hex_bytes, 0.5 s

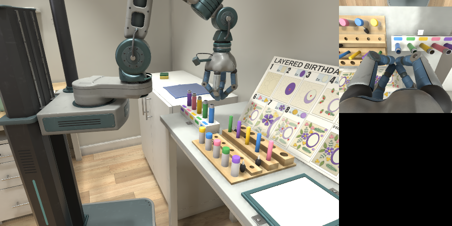R 175 260 784, 0 100 0, 42 0 91, 9, tips 0 -15 154, 13 0 152, 0 13 152, -12 0 153. Base. Camera 406, -1 38 92, 100 3 0

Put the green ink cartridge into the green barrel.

5A1661916800800800D68800800800800800800800800800800800800800800800
